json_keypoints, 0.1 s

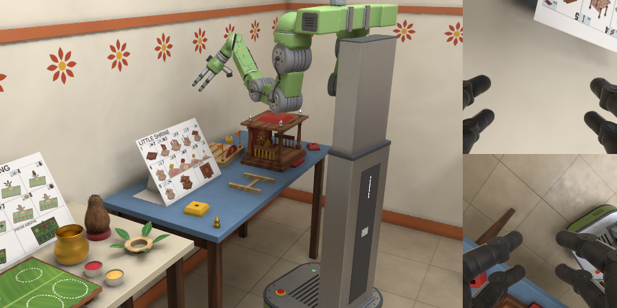R 183 -565 240, 0 0 -100, -84 54 0, 30, tips 19 -23 147, 18 23 147, -18 23 146, -18 -23 146. L 655 149 435, 52 37 -77, -60 80 -2, 92, tips 19 54 147, 18 -54 147, -18 -54 146, -18 54 147. Base. Camera -1039 1594 895, 67 -65 -34, -70 -72 0
{"right": {"points": [183.0, -565.3, 359.9, 203.6, -578.4, 239.8, 161.9, -551.4, 240.0], "thumb": [18.8, -23.0, 146.8], "index": [18.4, 22.8, 146.7], "middle": [-18.4, 22.5, 146.4], "ring": [-18.4, -22.7, 146.4]}, "left": {"points": [592.5, 103.9, 527.3, 621.2, 193.7, 434.2, 688.5, 103.9, 436.0], "thumb": [18.7, 54.4, 146.6], "index": [18.4, -53.9, 146.8], "middle": [-18.4, -53.7, 146.4], "ring": [-18.4, 53.8, 146.7]}, "base": [0.0, 0.0, 0.000]}

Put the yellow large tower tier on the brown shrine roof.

{"right": {"points": [182.4, -565.0, 360.3, 203.2, -578.2, 240.2, 161.3, -551.1, 240.3], "thumb": [18.8, -22.9, 146.8], "index": [18.4, 23.3, 146.7], "middle": [-18.4, 22.6, 146.4], "ring": [-18.4, -22.8, 146.3]}, "left": {"points": [574.6, 139.4, 494.4, 585.3, 228.0, 396.3, 665.0, 148.1, 397.8], "thumb": [18.7, 54.7, 146.5], "index": [18.4, -54.4, 146.7], "middle": [-18.4, -54.3, 146.3], "ring": [-18.4, 54.3, 146.6]}, "base": [0.1, -0.1, 0.000]}
